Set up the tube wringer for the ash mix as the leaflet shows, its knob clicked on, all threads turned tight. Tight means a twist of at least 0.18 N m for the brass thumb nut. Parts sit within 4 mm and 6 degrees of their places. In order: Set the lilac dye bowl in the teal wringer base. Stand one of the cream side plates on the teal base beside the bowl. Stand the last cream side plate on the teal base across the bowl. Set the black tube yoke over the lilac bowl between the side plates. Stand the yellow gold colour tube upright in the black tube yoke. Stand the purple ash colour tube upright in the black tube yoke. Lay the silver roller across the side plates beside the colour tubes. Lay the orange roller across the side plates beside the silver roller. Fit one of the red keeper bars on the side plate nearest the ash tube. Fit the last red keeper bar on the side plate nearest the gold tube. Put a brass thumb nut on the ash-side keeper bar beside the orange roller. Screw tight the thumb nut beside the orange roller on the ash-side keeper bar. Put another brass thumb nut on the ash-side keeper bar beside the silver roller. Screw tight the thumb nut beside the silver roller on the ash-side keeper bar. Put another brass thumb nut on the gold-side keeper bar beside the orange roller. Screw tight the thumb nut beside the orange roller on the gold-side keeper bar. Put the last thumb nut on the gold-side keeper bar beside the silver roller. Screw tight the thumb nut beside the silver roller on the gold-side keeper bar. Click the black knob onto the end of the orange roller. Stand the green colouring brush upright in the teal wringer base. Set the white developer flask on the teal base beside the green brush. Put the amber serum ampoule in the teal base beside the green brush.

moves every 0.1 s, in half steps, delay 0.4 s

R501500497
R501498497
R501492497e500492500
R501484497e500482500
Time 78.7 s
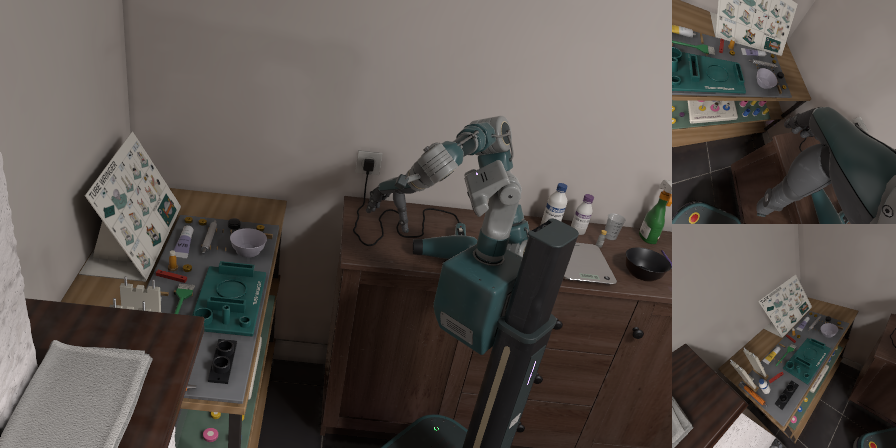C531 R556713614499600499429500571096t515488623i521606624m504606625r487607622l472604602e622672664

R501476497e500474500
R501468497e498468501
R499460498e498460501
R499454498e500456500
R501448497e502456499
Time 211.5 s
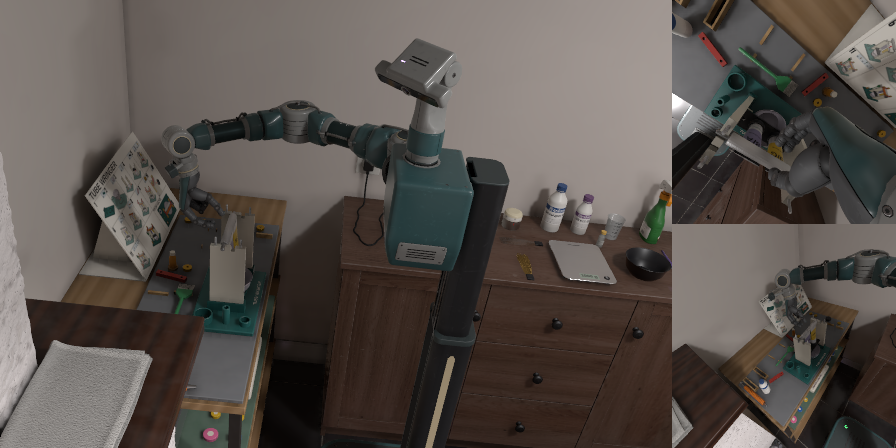C531 R444731627580559494441580502029t515525624i523569626m506569625r490540566l479539559e495675665

hold
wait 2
R502498499
hold
hold
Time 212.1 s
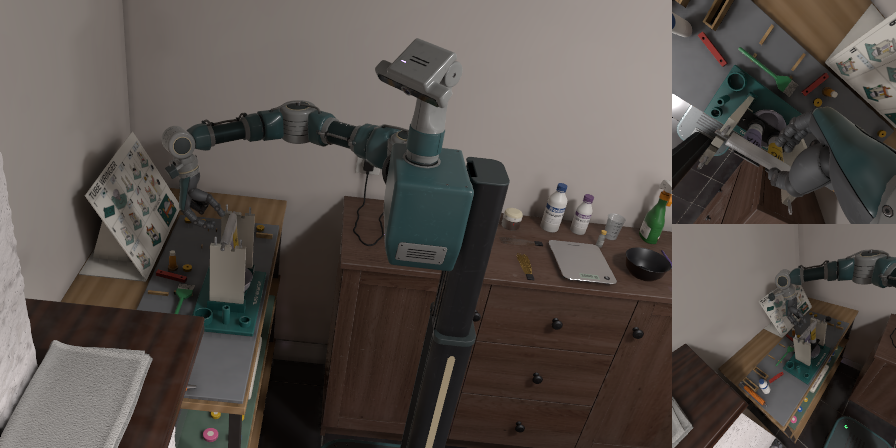C531 R444732627580559494441580502029t515525624i523569626m506569625r490540566l479539559e495675664

R504498498
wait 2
B501501500
B504509500
B511522500
B517534500
B518537501
B514529501
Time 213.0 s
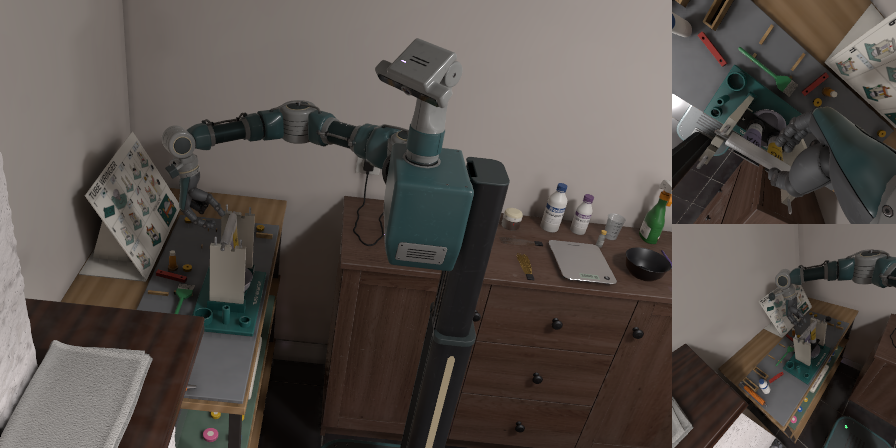C531 R444731627580559494441580502029t515525624i523569626m506569625r490540566l479539559e495675665

B507514500
hold
hold
hold
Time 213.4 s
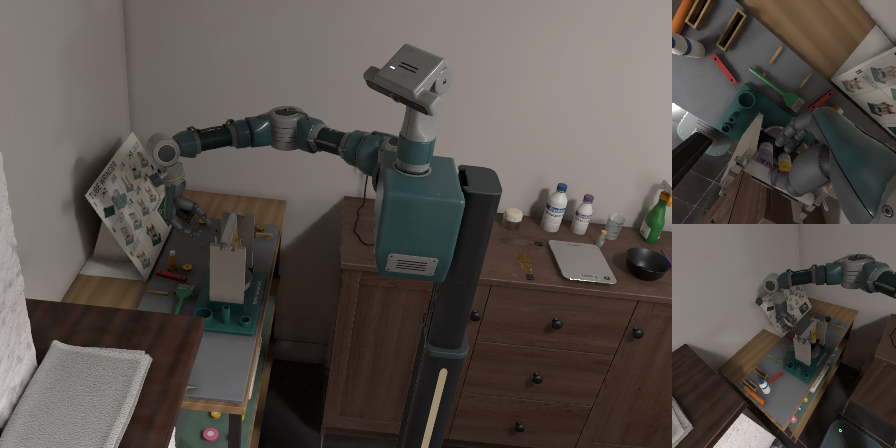C531 R436732612580559495441581502029t515525624i523569626m506569625r490540566l479539559e488675652

hold
hold
hold
hold
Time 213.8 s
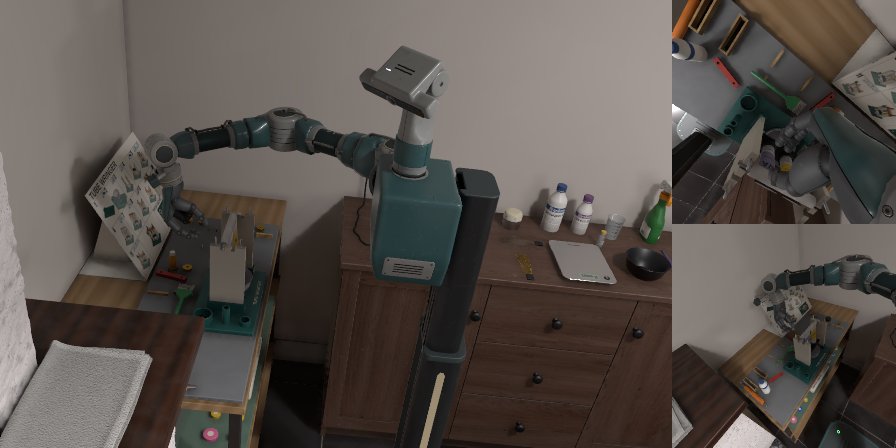C531 R437731613580560494440580502029t515525624i523569626m506569625r490540566l479539559e487675650

hold
hold
hold
R495514480503496514500t500499500i500501500m501501500
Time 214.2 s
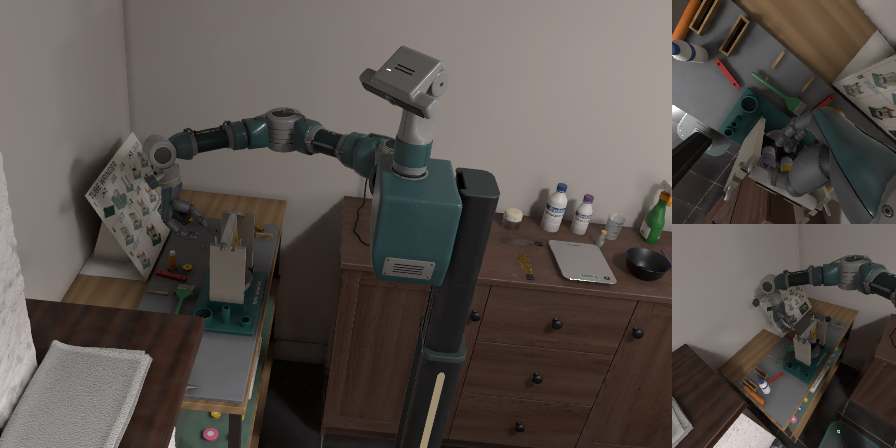C531 R436732612580559494441581502029t515525624i523569626m506569625r490540566l479539559e486675650

R486530460504490530500
R485548440507482541500
R487560426511472548500
R503568413515462551500
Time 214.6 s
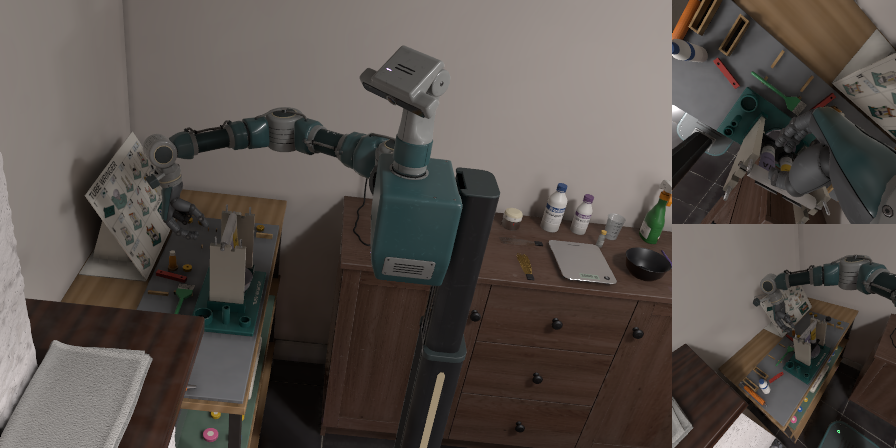C531 R436732612580560494440580502029t515524624i523569626m506569625r490540566l479539559e487675650

R516568407516454550500
R526566404516446546500e484518472
R526562404514442540500
R511554402506440535500
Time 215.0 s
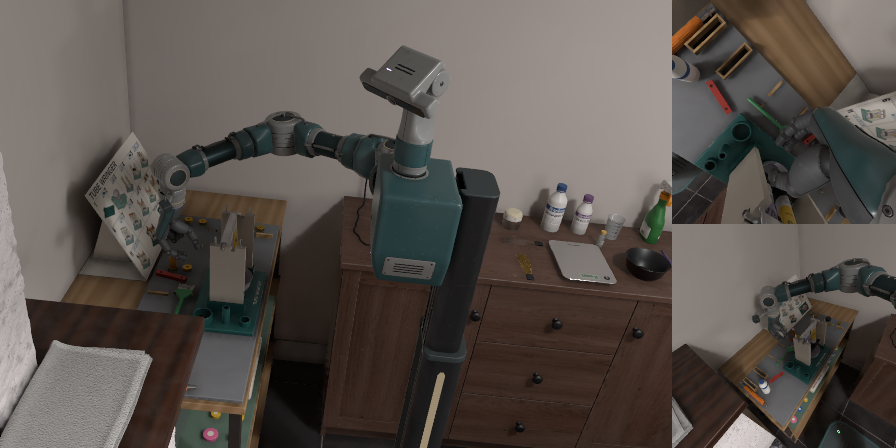C531 R432744600558581510419558495031t515524624i523570626m507570626r490540566l479539559e487678650

R494550400498438532500
R475544398489436528500
R465538399483434520500e488526463
R463534400482432509500e482514455
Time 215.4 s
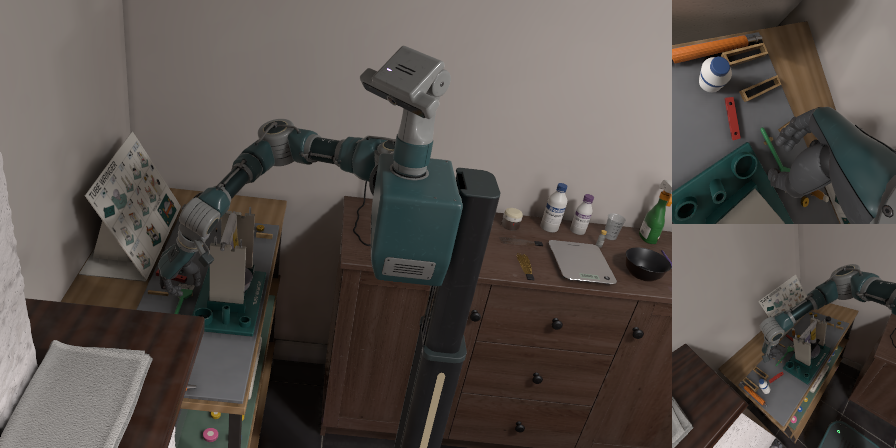C531 R434757581521591535412533466031t515524624i523570626m507570626r490540566l479539559e484682644

R470534401483432497500e474504439
R483530408488438486500e473502429
R490522418494444479500
R500518428496454475500
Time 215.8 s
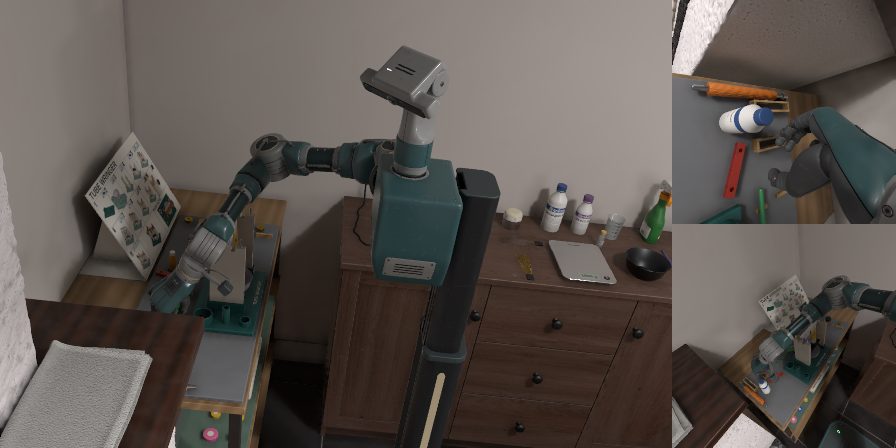C531 R428766560489595530433515427031t515524624i523570626m507570626r490540566l479539559e481689636

R505514439498462474500
R509512455501470479500
R510508466501476484500
R508504480502486490500
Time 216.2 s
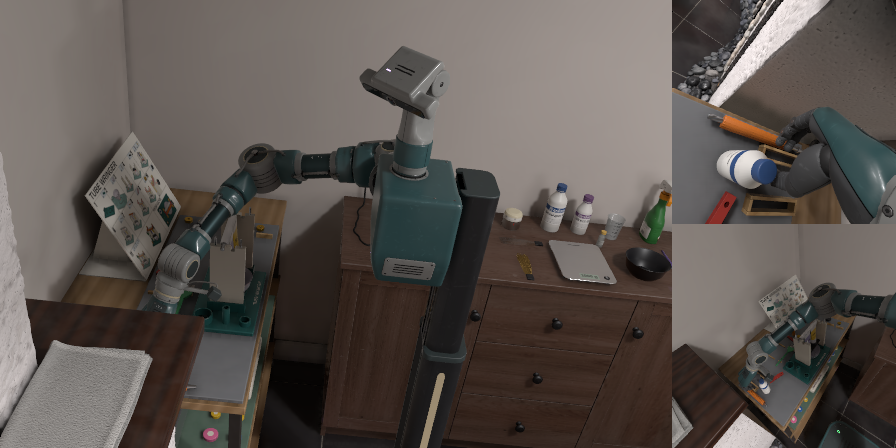C531 R424773541489598519472515405031t515524624i523570626m507570626r490540566l479539559e475690621

hold
hold
hold
hold
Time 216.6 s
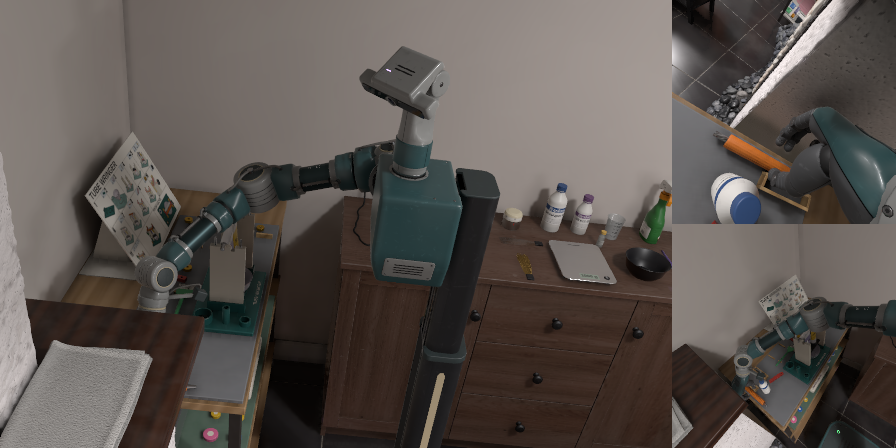C531 R426775532500598518494518402031t515524624i523570626m507570626r490540566l479539559e474696607

hold
R501498502
hold
hold
hold
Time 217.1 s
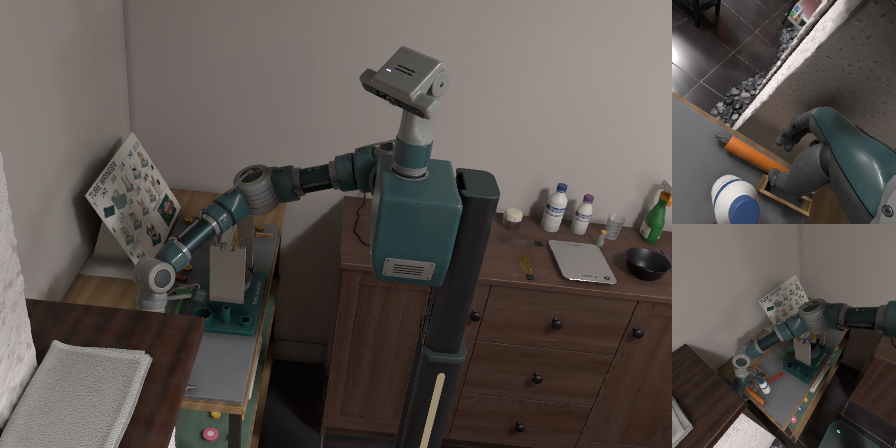C531 R426776532500598518495518402031t515524624i523570626m507570626r490540566l479539559e474696605

R504516500
R504532503
R504542504
R503542505
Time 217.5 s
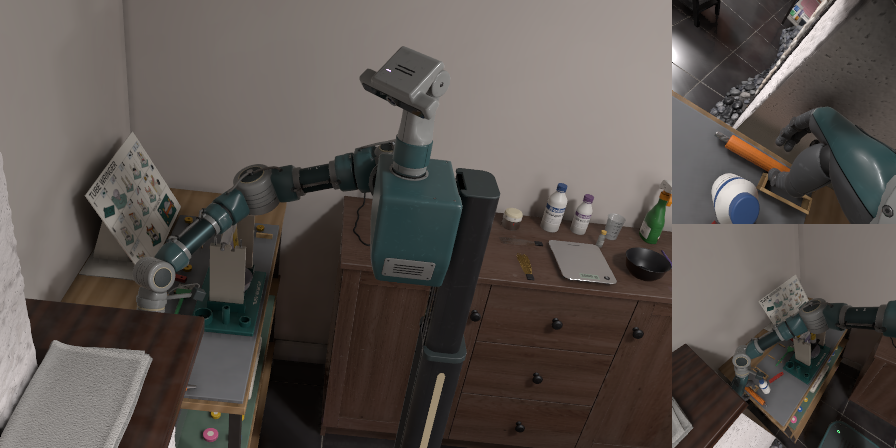C531 R426775532500598518495518402031t515524624i523570626m507570626r490540566l479539559e474696606

R504538507
R503530505
R501516502
hold
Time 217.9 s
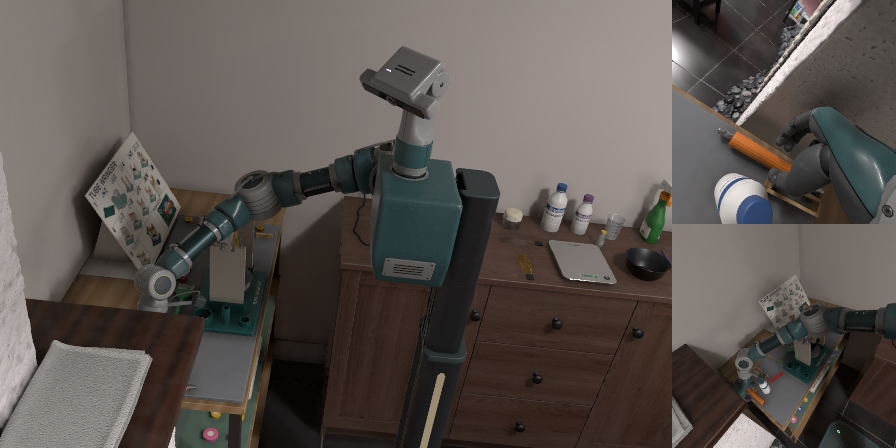C531 R426781533500598518495518402031t515524624i523570626m507570626r490540566l479539559e475700604

hold
R504498498
hold
Rt500503500i500496500m500497500
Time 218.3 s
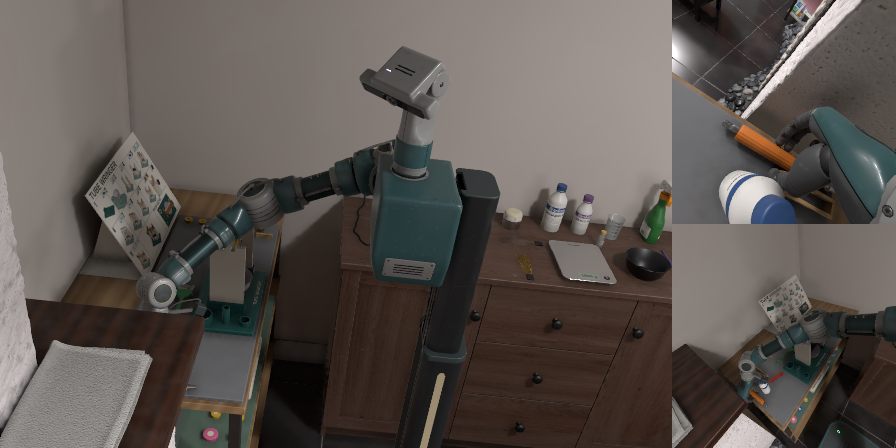C531 R426788534500598518495518402031t515524624i523570626m507570626r490540566l479539559e477704603

Rt500506500i500494500m500494500
Ri500494500
Rt500505500i500494500m500494500
Rt500504500i500494500m500494500
Rt500499500i500498500m500494500
Rt500506498i500497498m499497498
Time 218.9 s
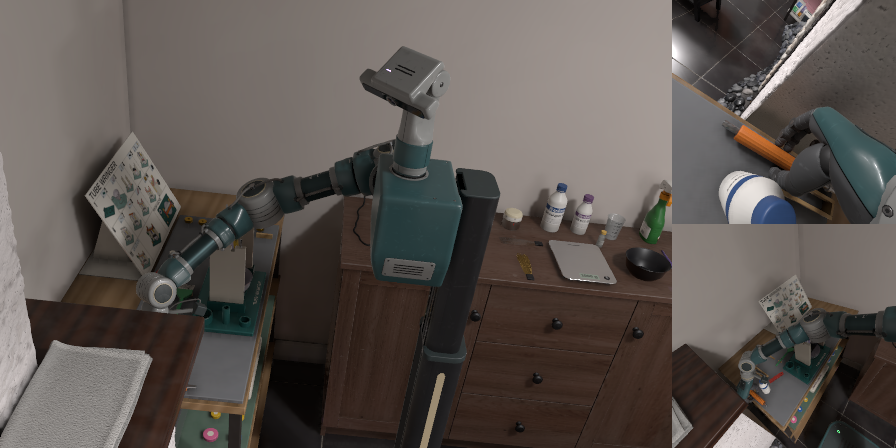C531 R426788534500598518495518402025t515526624i523566626m507567626r490540566l479539559e477704603

Rt501514496i499494498m499495497r500500497l500500498
R503498501t502519494i499492497m499493496l501500497
R503482501r500500497
R502468499i499491497m500492496r500500497l501501498e491476509
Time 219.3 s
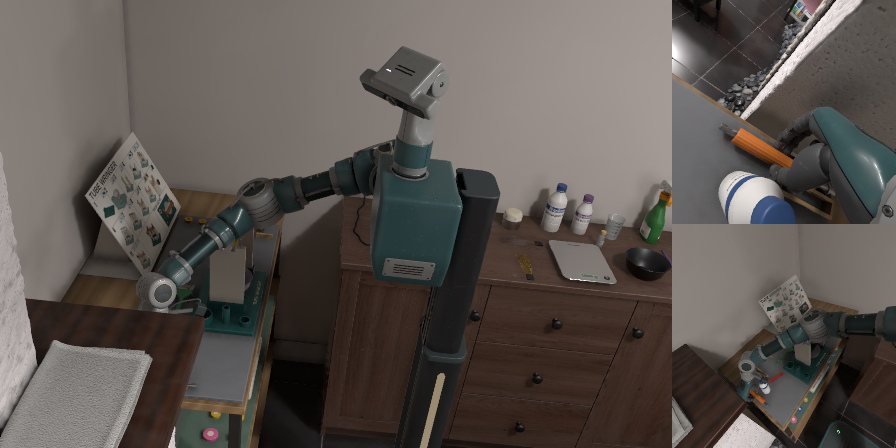C531 R426787534500598518495518402018t515528625i524562626m507562627r490540566l479539559e477704603

R502456499m500491496r500500497l500500498
R502458499r500500497l500500498
R502472499
R502488499r500501497l500501498
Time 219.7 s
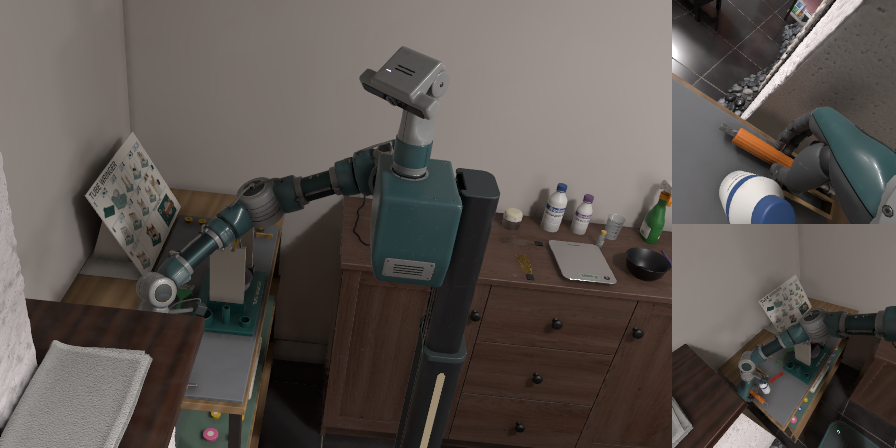C531 R426787534500598518495518402015t515531624i524561625m506562626r490540563l479540557e477703603

hold
hold
R499474507494510505500r499501499l500501498
R493448517486522512500
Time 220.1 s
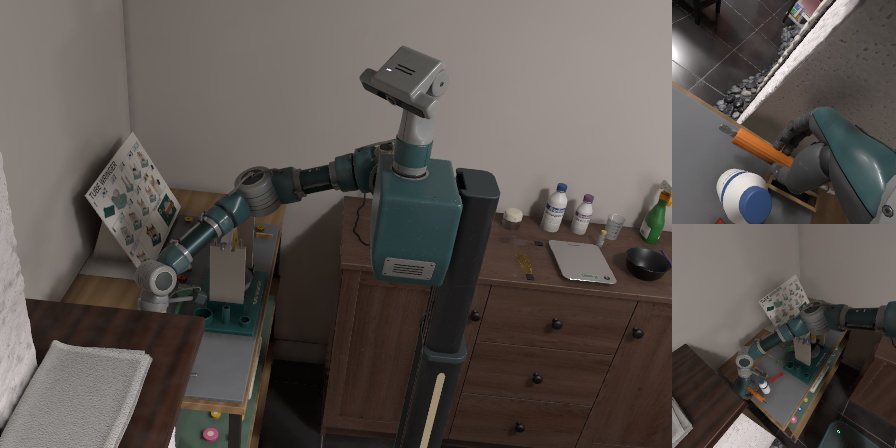C531 R426779534500598518495518402015t515531624i524561625m507561625r490540560l479540554e475698606

R487420531478532518500
R486406539471540522500i498491497r500501499e511448606
R489398548467544523500
R497398555463546525500
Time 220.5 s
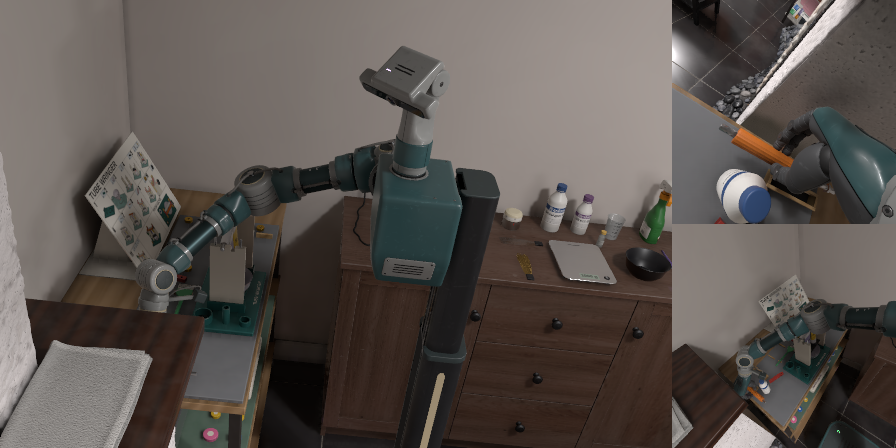C531 R426777535499599517492517402015t515531624i524561625m507561625r490541557l478541552e475697609

R509406567462544526500
R518414576460542527500
R524426588461540529500
R530432599463540530500
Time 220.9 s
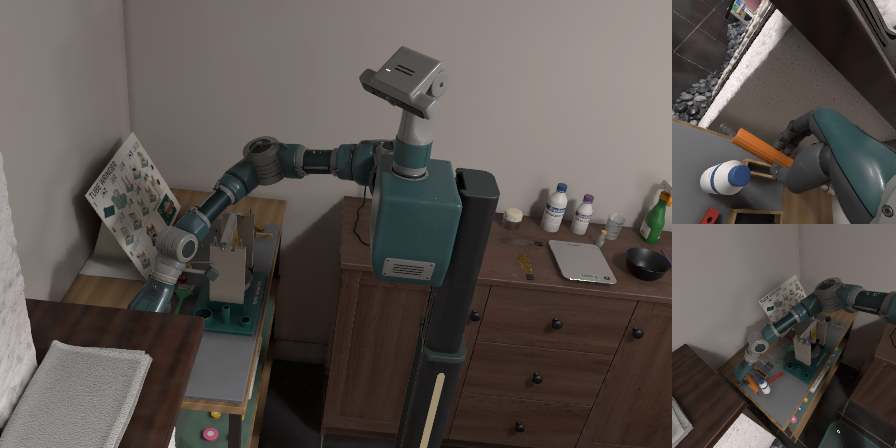C531 R422759543486599499465495406015t515531624i524561625m507561625r490542556l478542551e478687631

R536438603468540525500
R541442603471540522500
R547448602475540517500
R551454602479542515500
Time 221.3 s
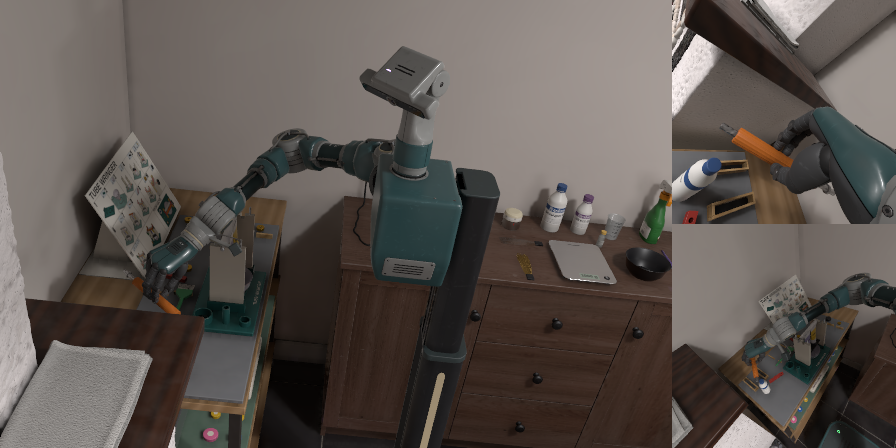C531 R424740558464591479444461427015t515531624i523561625m507561625r490542556l478542551e496694656

R556464602481542516500
R559476600484540517500e617484533
R562492592487536518500e607472526
R559504582490532521500e595472519
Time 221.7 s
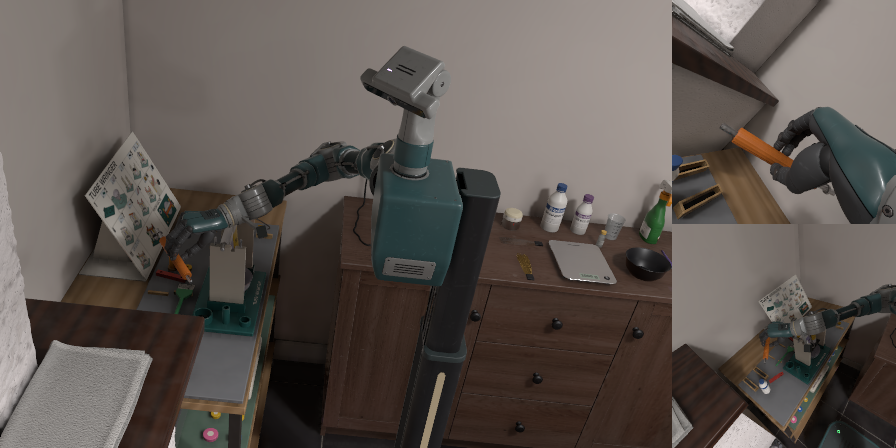C531 R431728577445579474437440451015t515531624i523561625m507561625r490542556l478542551e524704670

R558516578494530523500e585474513
R560524579496530527500e574470510
R565532579495530530500
R560536570496526527500
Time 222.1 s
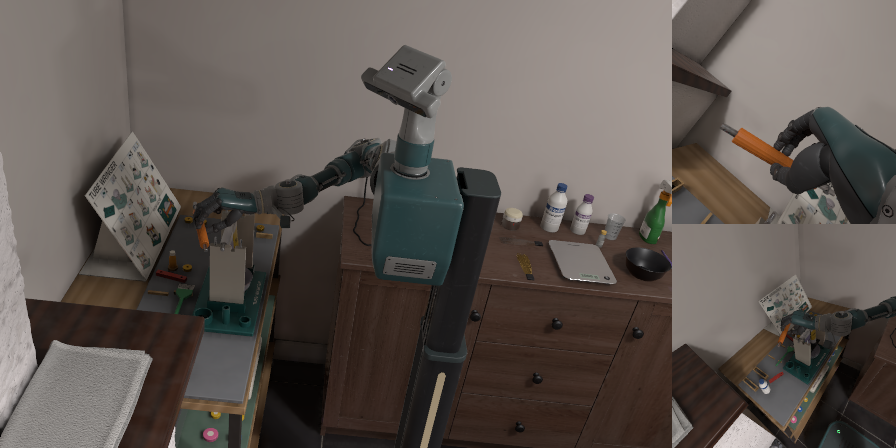C531 R444720601428567483436426481015t515531624i523561625m507561625r490542556l478542551e548702677

R549540558496522520500
R529542535497516513500
R513542516496510506500
R504528503
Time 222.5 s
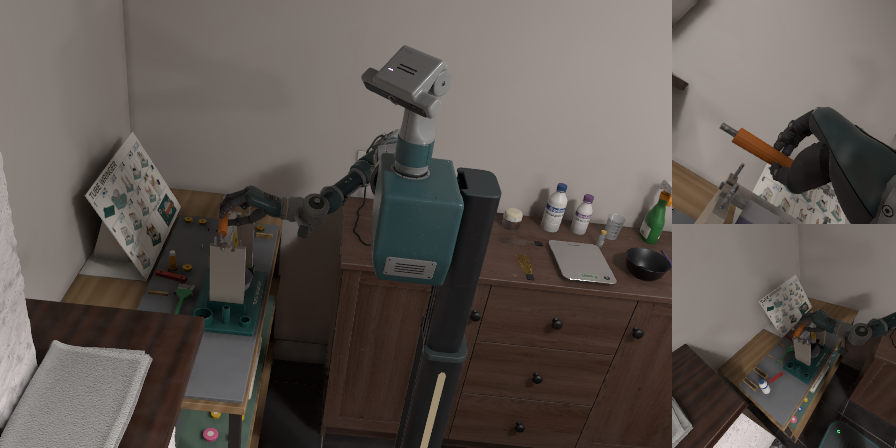C531 R456723617415552495448414496015t515531624i523561625m507561625r490542556l478542551e563696679

hold
hold
hold
hold
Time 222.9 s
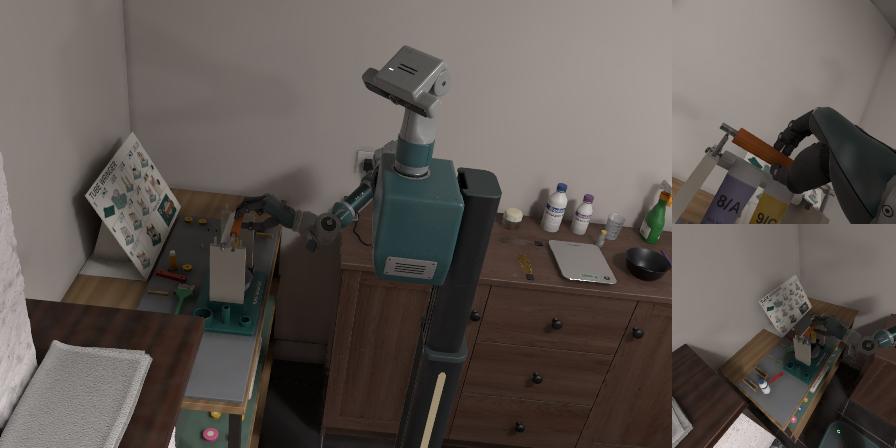C531 R462730625409542503458409503015t515531624i523561625m507561625r490542556l478542551e570700676

R502504499
R502510499
R502512499
R502510499
R502510499
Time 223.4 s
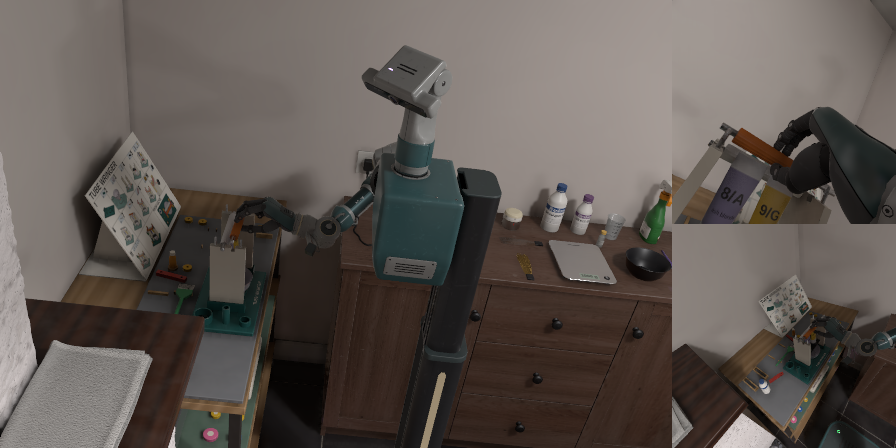C531 R462732625409542503458409504015t515531624i523561625m507561625r490542556l478542551e571701676

R499510498
R499510498
R501510497
R503512496
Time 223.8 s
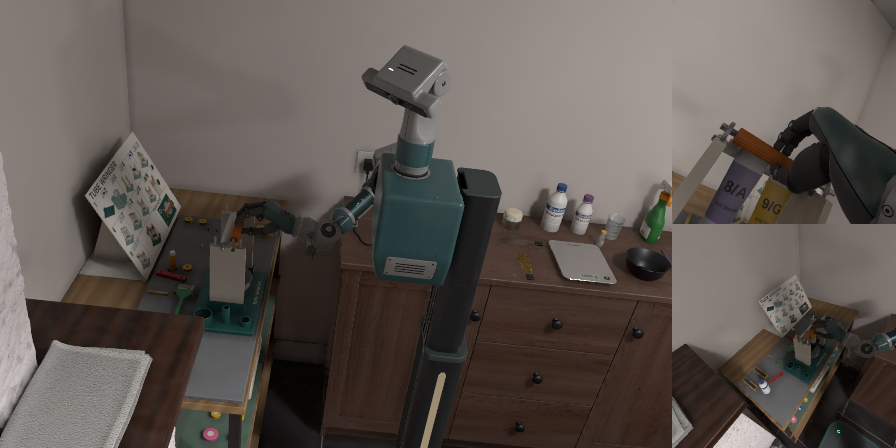C531 R462734626410542503458409504015t515531624i523561625m507561625r490542556l478542551e571703675

R501512497
R501512497
R501510497
hold
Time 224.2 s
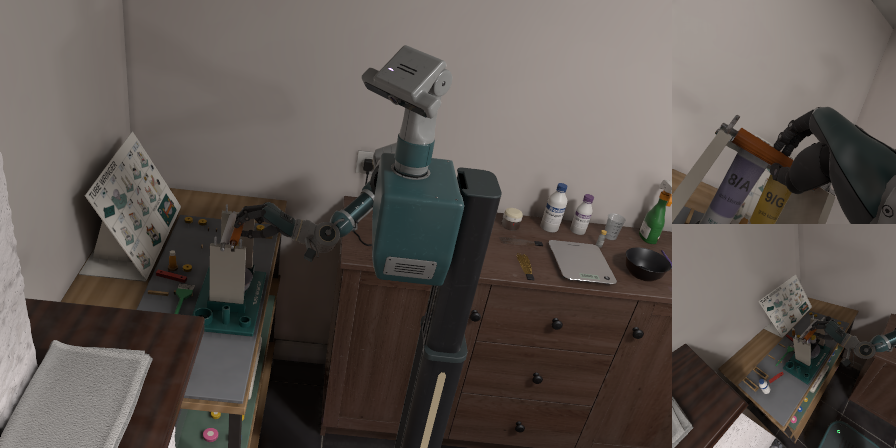C531 R462737626409542504458409504015t515531624i523561625m507561625r490542556l478542551e572704674

R501498497
hold
hold
hold
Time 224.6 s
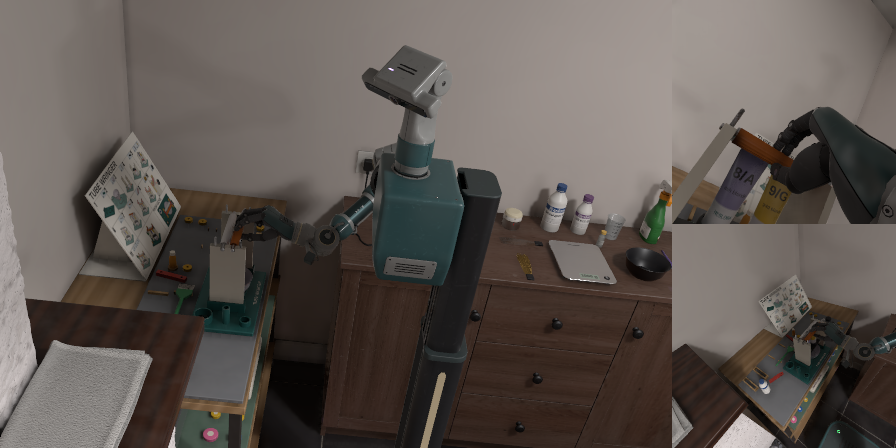C531 R462739626409542504458409504015t515531624i523561625m507561625r490542556l478542551e572706673

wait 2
R502500499t501512497i499494498m499494497
Rt500503499i500498499m500498499
Rt500499500i500501500m500501500
Rt500499500i500501500m500501500
Rt500499500i500502500m500502500
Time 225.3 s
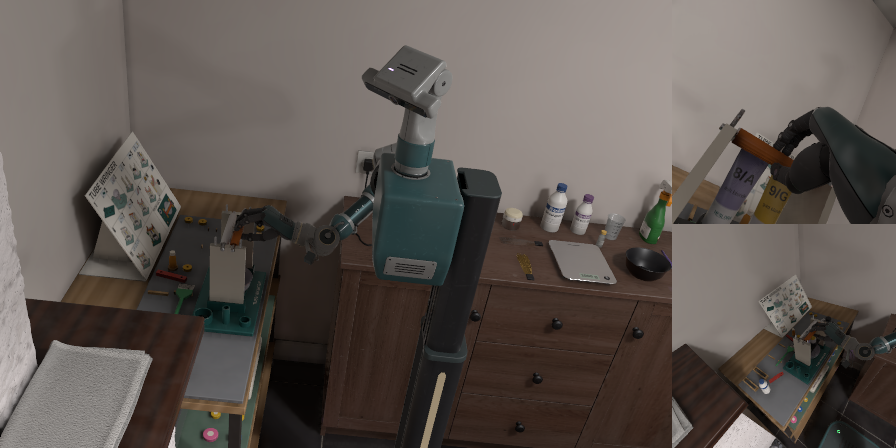C531 R462739626410542504458410504015t515531624i523561625m507561625r490542556l478542551e572706673

Rt500498500i500502500m500502500
Rt500495500i500506500m500506500r500499502l500499501
Rm500505500r500500504l501498503
Rt500498500r500499503l501498506
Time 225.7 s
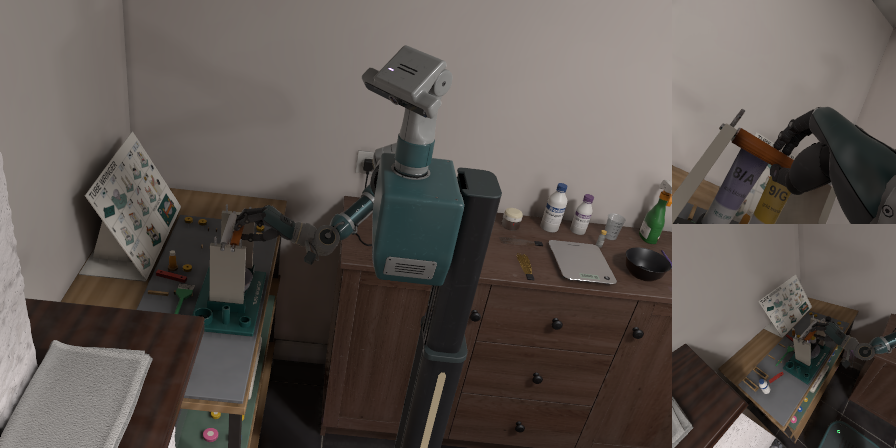C531 R462739626410542504458409504019t515529624i524563625m507563625r490542556l478542551e572706673

Rr500499506
R504496498
R513490498r500499505l500500502
R523484497r500500502l500500502
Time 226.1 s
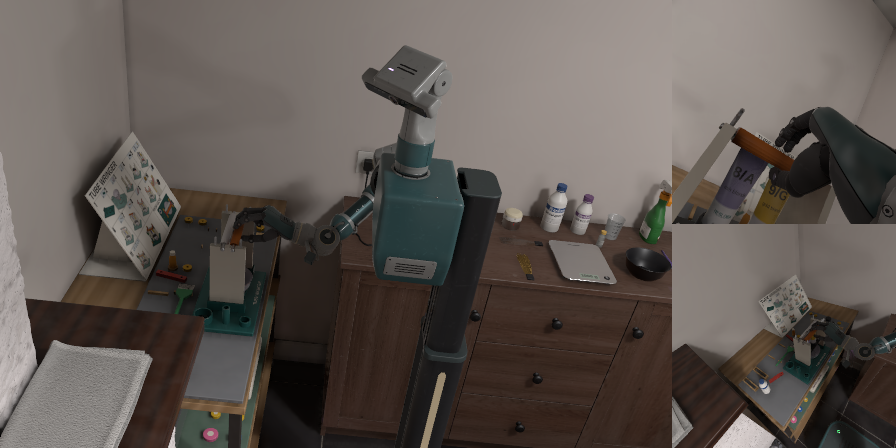C531 R462739626410543504458410504029t515525624i524568625m507569625r490542559l478540553e572706673

R532476497m499500500r500500502
R534474496
R530478498
R523484497
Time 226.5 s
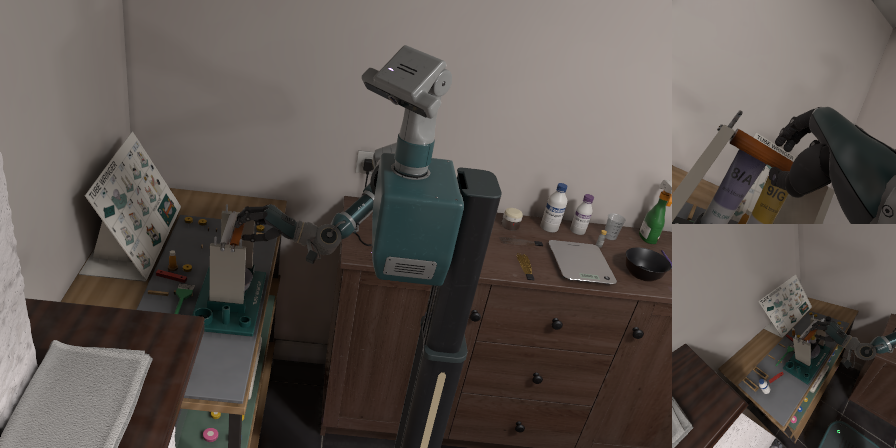C531 R464738626410543503458410504029t515525624i524569625m507569625r490540565l479539558e572705674

R513490498
hold
R501498497
hold
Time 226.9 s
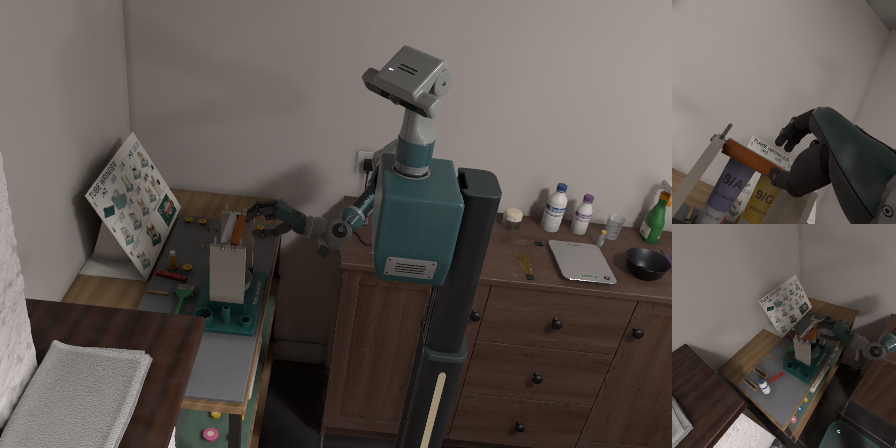C531 R471733626410543503457410504029t515525624i524569625m506569625r490540566l478539559e572697677

hold
R501490497e496482502
R501472497e495466503
R499456498e497450504
R501448497e496444504
R501442497e496438504
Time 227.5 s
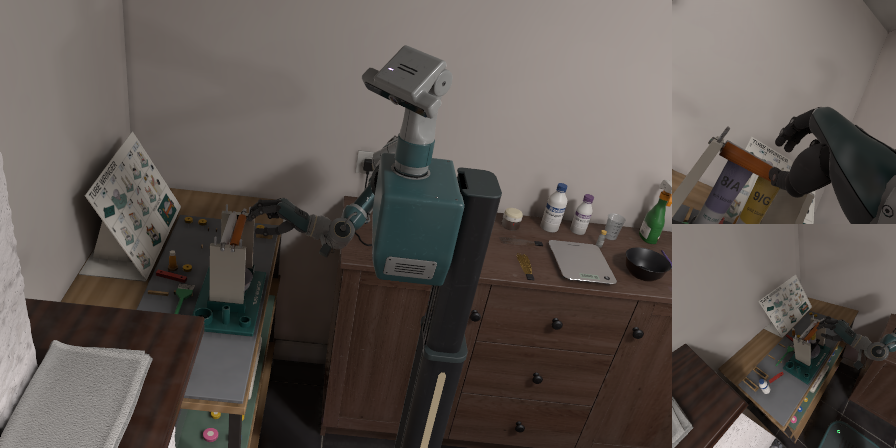C531 R472732626410542503458409504029t515525624i524569625m506569625r490540566l478539559e572694678

R501448497e497444504
R501458497e502454499
R501474497e505468497
Re504486498
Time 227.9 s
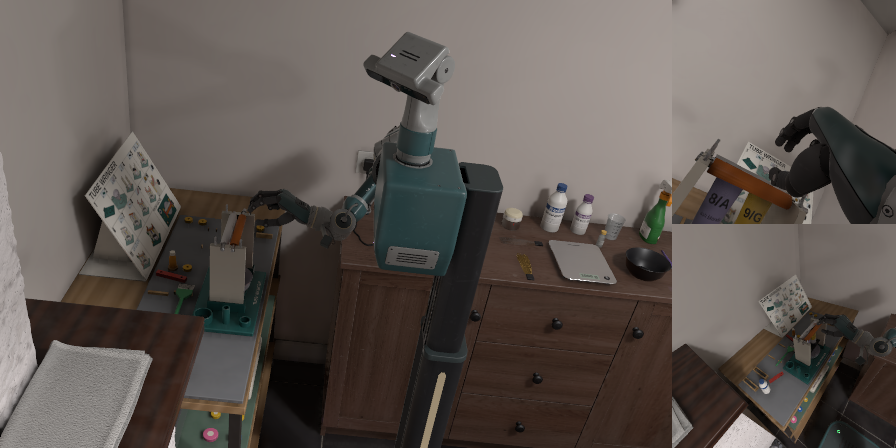C531 R471724626410542503458409504029t515525624i524569625m506569625r490540566l478539559e571686678

hold
R499500498
hold
hold
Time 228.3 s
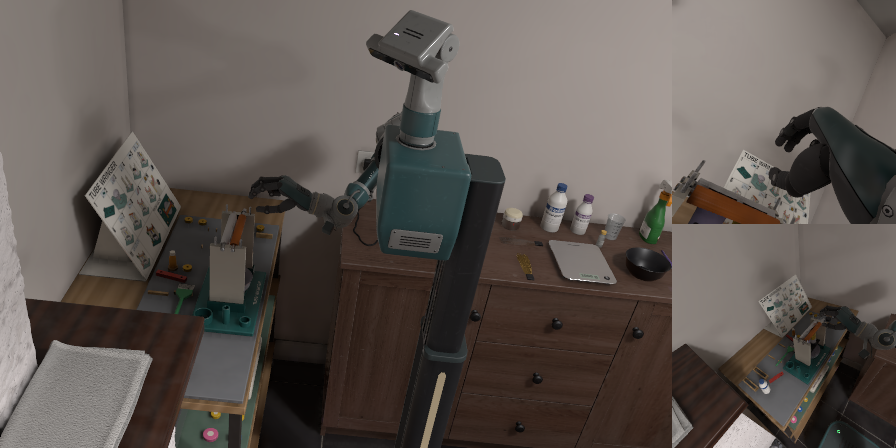C531 R472715626410543503458410504029t515525624i524569625m506569625r490540566l478539559e572677678

R480500483501500497500
R457504468499502494500
R435508452499504489500
R421512441499506485500
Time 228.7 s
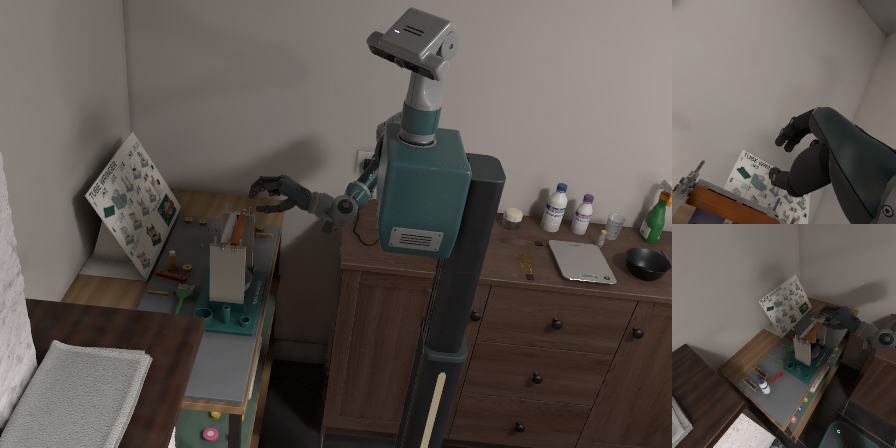C531 R471715626410543503458410504029t515525624i524569625m506569625r490540566l478539559e572677678

R410514429498508479500e449618434
R406518420496510470500e419610429
R411528413496510457500e392594424
R423540409494508447500e379576420
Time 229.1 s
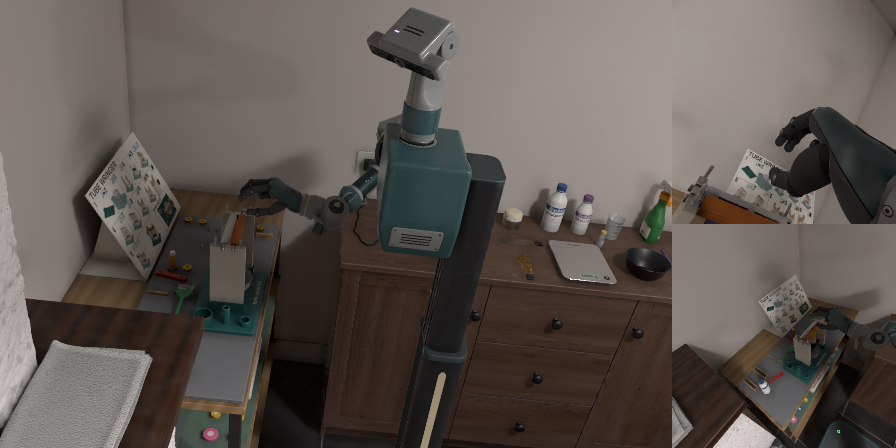C531 R464716621411546505454411505029t515525624i524569625m506569625r490540566l478539559e572689673

R438556408491504442500e383556423
R450568413488500441500e393538426
R462580421485498445500e416526431
R475588428486500451500e434522432
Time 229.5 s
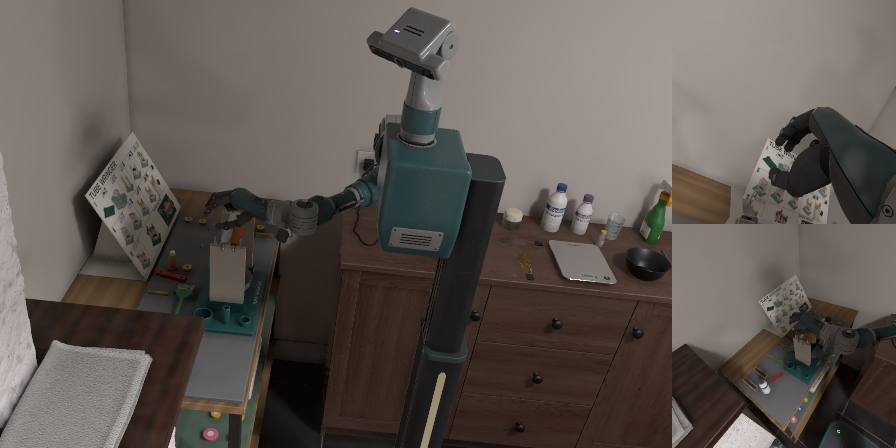C531 R445721606423564510437423511029t515525624i524569625m506569625r490540566l478539559e557712658

R486598437490506458500e454522431
R494602445493510463500e467520429
R501602453495514469500e477518433
R505596457497514472500
